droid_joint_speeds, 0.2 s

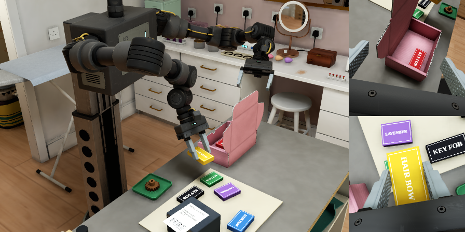R joints 107 20 -126 120 -73 -29 32, 544 -235 121, 50 -21 -84, -38 -92 0, 48. L joints 62 43 -44 90 -71 21 -130, 582 177 223, 10 -86 -50, -99 -12 0, 110. Torso joints 776. Base. Camera 1028 -1274 881, -43 77 -47, 88 48 -2

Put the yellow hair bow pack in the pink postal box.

[0.16, -0.46, -0.22, 0.49, 0.09, -0.07, 0.59, 0.68, 0.00, 0.00, 0.00, -0.01, 0.00, 0.01, -0.01, 0.00, -0.001, 0.000, 0.000, 0.00]
